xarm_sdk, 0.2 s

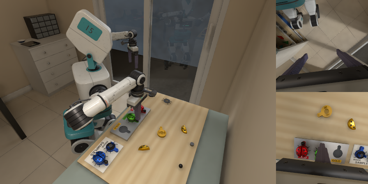R 205 -402 60, 0 0 -100, -84 -55 0, 0. L 440 201 89, 0 0 -100, 0 100 0, 128. Base. Camera -49 -956 672, 34 74 -58, 91 -42 -1
right.set_servo_cartesian([205.0, -402.3, 59.9, -179.9, -0.2, -56.8])
right.set_gripper_position(0)
left.set_servo_cartesian([439.8, 200.7, 88.9, -180.0, 0.0, 180.0])
left.set_gripper_position(850)
base.move(0.0, 0.0, 0.0)

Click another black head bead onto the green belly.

right.set_servo_cartesian([205.1, -402.3, 55.9, -179.9, -0.1, -56.7])
left.set_servo_cartesian([439.9, 200.5, 88.7, -180.0, 0.0, 180.0])
base.move(0.0, 0.1, 0.0)
